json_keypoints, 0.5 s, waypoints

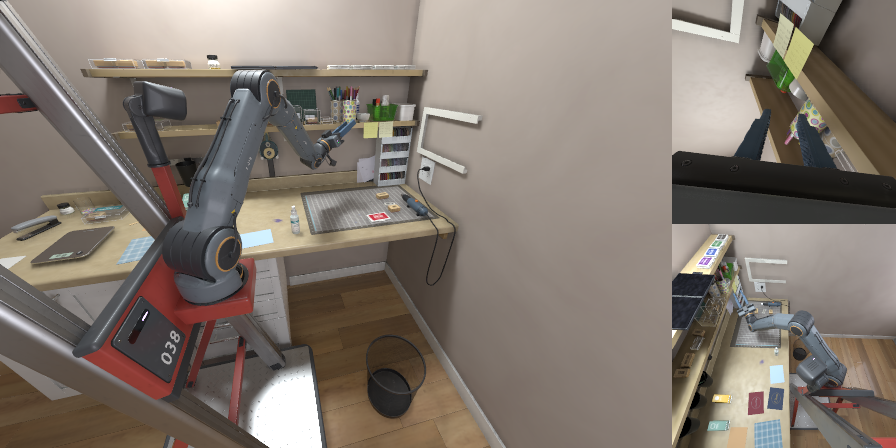R 596 677 1180, 76 49 42, -44 87 -23, 42. Camera 262 -495 1351, 19 84 -51, 97 -22 -1
{"arm": {"points": [504.4, 617.9, 1129.8, 609.2, 650.0, 1187.6, 582.1, 704.1, 1173.2]}}

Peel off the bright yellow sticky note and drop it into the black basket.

{"arm": {"points": [501.7, 617.4, 1008.9, 606.5, 649.4, 1066.8, 579.4, 703.5, 1052.4]}}
